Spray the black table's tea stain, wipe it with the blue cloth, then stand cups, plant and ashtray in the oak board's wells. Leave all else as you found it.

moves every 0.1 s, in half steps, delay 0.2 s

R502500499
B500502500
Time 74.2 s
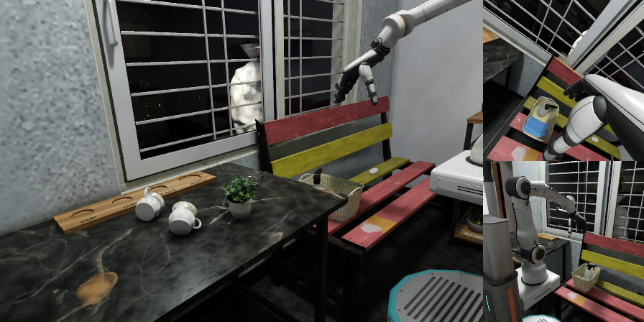C517 R608533562500600500437500578136t521485675i530648677m506649678r482650673l460647646e700444464

B500508500
R500498500 B501516501
B502525501
B502533501
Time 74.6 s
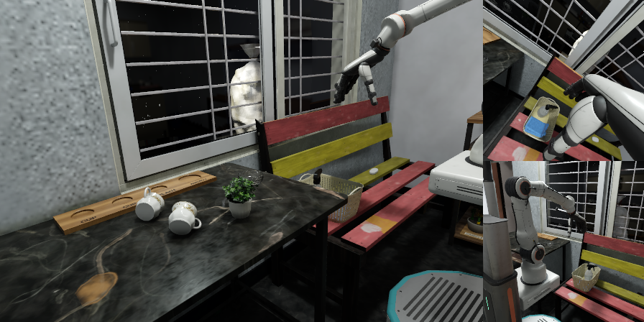C517 R607533560500600500437500578136t521485675i530648677m506649678r482650673l460647646e699444463

B502540501
B502545502
B503551502
B503557502
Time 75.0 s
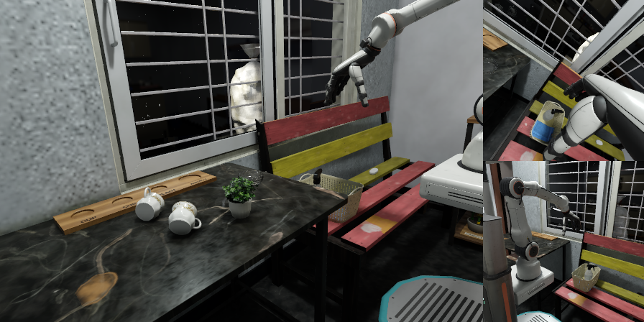C517 R592533549500600500437500578136t521485675i530648677m506649678r482650673l460647646e684444452

B503561502
B503566502
B504567502
B504569502
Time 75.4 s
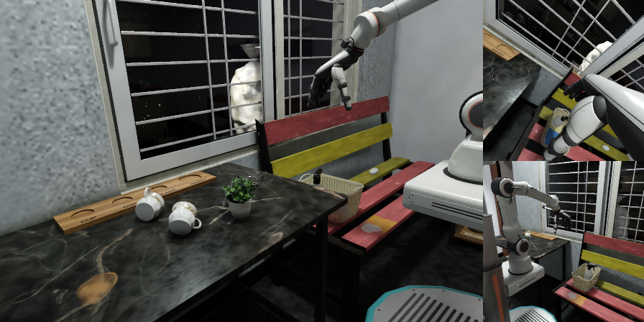C517 R572533535500600500436500577136t521485675i530648677m506649678r482650673l460647646e668444440

B504570503
B503568503
B503569502
B503567502
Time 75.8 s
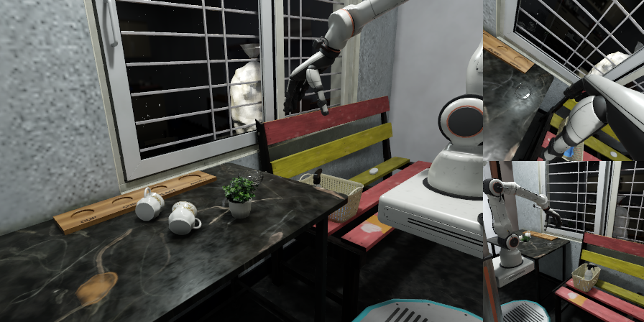C517 R544533514500600500436500577136t521485675i530648677m506649678r482650673l460647646e637444418

B504564502
B504559502
B503553502
B502549502
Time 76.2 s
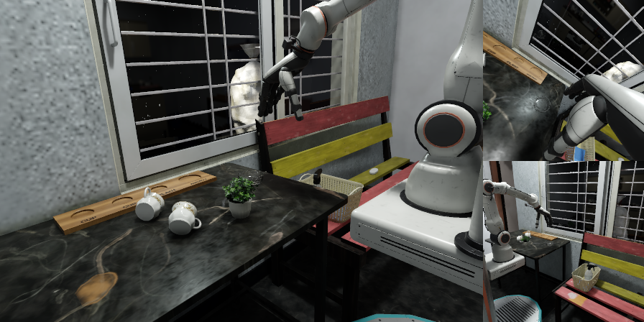C517 R523533498500600500435500576136t521485675i530648677m506649678r482650673l460647646e619444405

B502542501
B502535501
B502528501
B501520501
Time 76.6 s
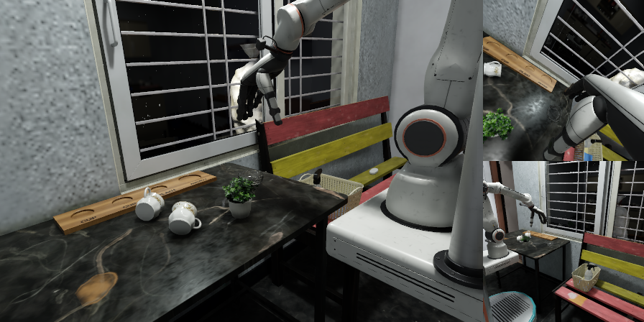C517 R505533484500600500435500576136t521485675i530648677m506649678r482650673l460647646e599444389

B500512501
hold
hold
hold
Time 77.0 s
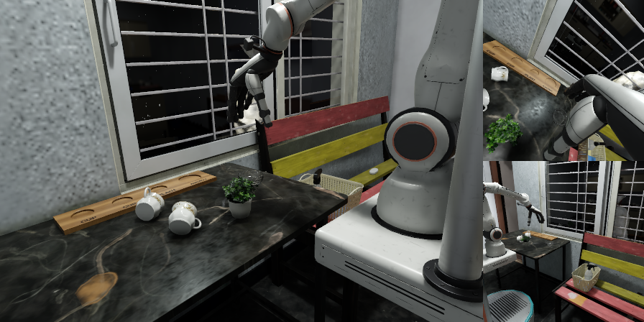C517 R500533480500600500435500576136t521485675i530648677m506649678r482650673l460647646e594444386

hold
hold
Ri499500500m500497500
Ri497500500m500473498r500485502l500497502
Ri494500500m501438479r501441491l502469509
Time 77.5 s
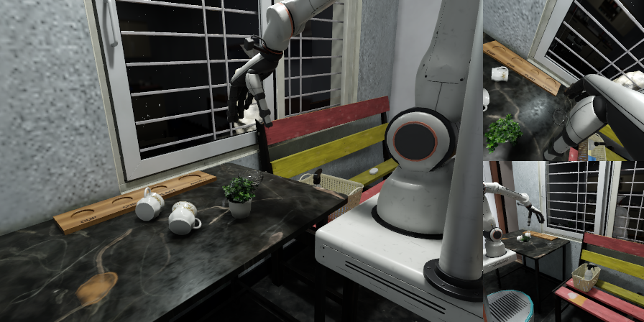C517 R500533481500600500435500576136t521485675i530648677m506649678r482650673l460647646e595444386

Ri493500499m502425446r502417458l509424494
Rm503448440r503433425l510416454
Rm502480460r502472437l506449436
Rr501496469l501488453
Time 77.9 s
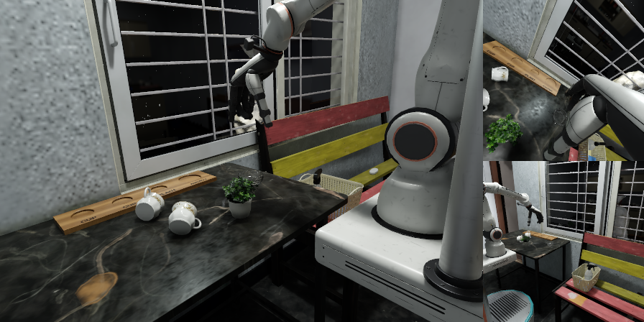C517 R500533481500600500435500576103t521484675i523645677m507571637r484570644l467584648e595444386

Rm500499491r501500493l500502480
Ri500501500r500500497l501502492
R512510512499504503500t500506501i500496500r500500498
R528524531497510508500t500511501i500490500
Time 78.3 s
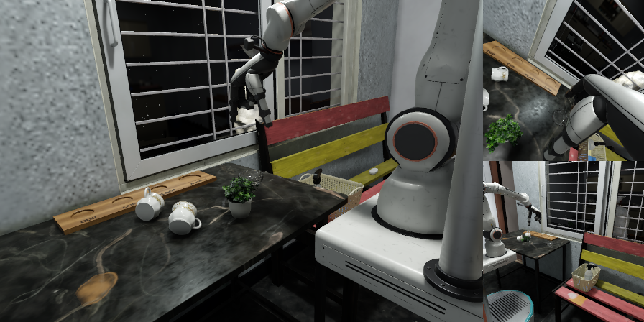C517 R500533481500600500435500576097t521484675i522643678m509562610r486557596l469555588e595444386

R540538548495514513500t500514501i500488500
R546542556496518515500t500513500i500489500
R550546561496520515500t500512500i500488500
R553546562498522514500t500512500i500488500
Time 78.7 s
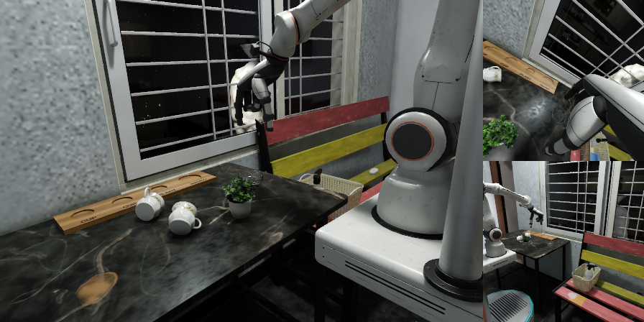C517 R506539488493600497441498581077t522498677i522631678m509562606r486557594l470556585e591444387

R554544559500522513500t500502500i499500500
R549540554500520513500t500512500i500491500m500500498r500501498l500500498
R547538549499518512500t500502500i500497500m500500499r500501500l500499500
R542534544500516509500t500504500r500500501l500500501
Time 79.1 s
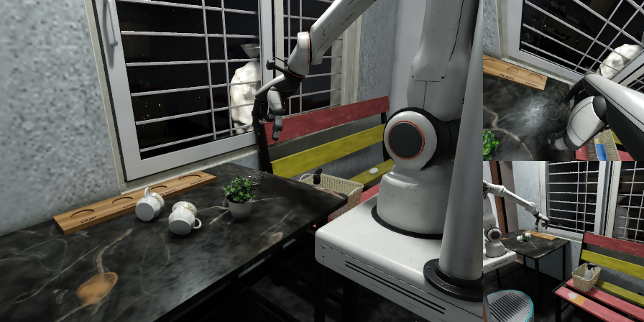C517 R515547500482598496453495588061t522509677i522621678m509562606r486557594l470556585e587443391

R540534543502516508500t500509499i500492499r500499500l501500500
R536532541500516509500t500502500i500501500m500500501r500499500l501500500
R535532539500514509500r500500501
R535532539501514511500i500505500r500500501
